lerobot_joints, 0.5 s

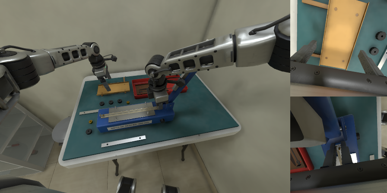R joints 103 2 -121 84 -78 70 -33, 442 -4 97, 5 -14 -99, -94 -33 0, 13. L joints 82 36 -97 49 100 -72 -59, 589 311 70, 6 -14 -99, -94 -34 0, 104. Torso joints 363. Base. Head 9 47. Camera 119 13 496, 67 11 -73, 16 -99 0
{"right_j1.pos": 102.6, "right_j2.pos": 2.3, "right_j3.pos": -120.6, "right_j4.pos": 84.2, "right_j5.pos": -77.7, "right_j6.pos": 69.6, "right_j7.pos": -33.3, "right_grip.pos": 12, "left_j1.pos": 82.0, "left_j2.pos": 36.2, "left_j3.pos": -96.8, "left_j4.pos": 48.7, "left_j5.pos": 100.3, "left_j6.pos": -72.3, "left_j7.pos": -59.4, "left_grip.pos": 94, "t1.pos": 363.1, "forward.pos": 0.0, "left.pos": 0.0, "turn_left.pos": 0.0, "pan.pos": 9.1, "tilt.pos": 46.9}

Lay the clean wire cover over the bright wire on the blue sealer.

{"right_j1.pos": 103.8, "right_j2.pos": 1.9, "right_j3.pos": -121.4, "right_j4.pos": 84.4, "right_j5.pos": -76.3, "right_j6.pos": 69.0, "right_j7.pos": -33.6, "right_grip.pos": 22, "left_j1.pos": 82.2, "left_j2.pos": 36.4, "left_j3.pos": -96.8, "left_j4.pos": 48.9, "left_j5.pos": 100.3, "left_j6.pos": -72.4, "left_j7.pos": -59.3, "left_grip.pos": 94, "t1.pos": 361.5, "forward.pos": 0.0, "left.pos": 0.1, "turn_left.pos": 0.0, "pan.pos": 9.0, "tilt.pos": 46.8}
